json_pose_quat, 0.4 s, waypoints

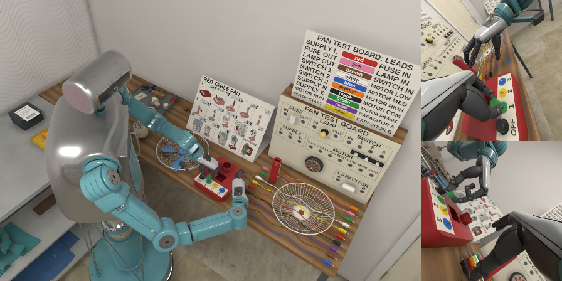R 569 -67 92, 40 59 -70, 2 76 65, 96, tips 15 -12 123, 21 106 124, 4 106 125. L 441 18 73, 0 0 -100, -95 30 0, 8, tips 15 -30 124, 15 -61 125, 7 -45 63. Base. Camera 265 -932 1281, 13 69 -71, 99 -16 2
{"right": {"position": [0.569, -0.067, 0.092], "rotation": [0.190, 0.077, 0.919, 0.336], "gripper": 0.096, "thumb": [0.015, -0.012, 0.123], "index": [0.021, 0.106, 0.124], "middle": [0.004, 0.106, 0.125]}, "left": {"position": [0.441, 0.018, 0.073], "rotation": [0.001, -0.590, 0.807, 0.000], "gripper": 0.008, "thumb": [0.015, -0.030, 0.124], "index": [0.015, -0.061, 0.125], "middle": [0.007, -0.045, 0.063]}, "base": [0.000, 0.000, 0.000]}

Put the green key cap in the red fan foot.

{"right": {"position": [0.568, -0.066, 0.092]}, "left": {"position": [0.440, 0.017, 0.055], "gripper": 0.000, "thumb": [0.016, -0.041, 0.121], "index": [0.017, -0.051, 0.122]}, "base": [0.000, 0.001, 0.000]}
